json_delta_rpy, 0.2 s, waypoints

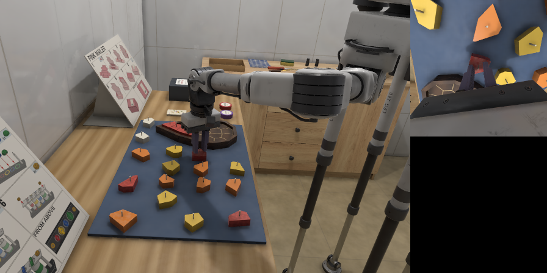R 640 -179 46, -1 -1 -100, 99 14 -1, 21. Base. Camera 967 584 531, -36 -80 -47, -92 39 5

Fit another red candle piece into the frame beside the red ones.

{"arm": {"position": {"x": 0.0, "y": 0.1, "z": 0.2}, "grip": 0.00}}
